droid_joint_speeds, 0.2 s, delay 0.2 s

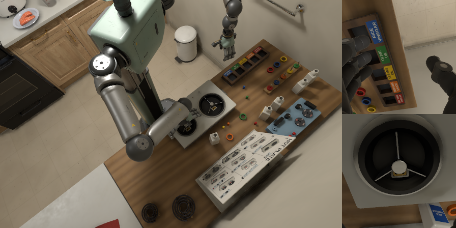R joints 82 41 -113 123 -66 -20 102, 365 -161 106, 0 5 -100, 39 92 4, 126, tips 0 -101 126, 23 101 129, 0 101 129, -23 101 129. L joints 96 70 -112 124 -75 -8 101, 393 344 185, 0 0 -100, -75 66 0, 73, tips 0 46 145, 23 -45 147, 0 -45 147, -23 -45 147. Torso joints 915. Base. Camera 615 -493 1204, -29 29 -91, 87 47 -13

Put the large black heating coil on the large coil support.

[0.08, 0.66, -0.08, -0.13, 0.13, 0.13, -0.49, 0.00, 0.000, 0.032, 0.026, 0.000, -0.035, 0.024, 0.000, -0.035, 0.024, 0.000, -0.035, 0.024, 0.00, 0.00, 0.00, -0.02, 0.01, 0.01, -0.02, 0.41, 0.000, 0.000, 0.000, 0.000, 0.000, 0.000, 0.000, 0.000, 0.000, 0.000, 0.000, 0.000, 0.000, 0.000, 0.000, 0.00]
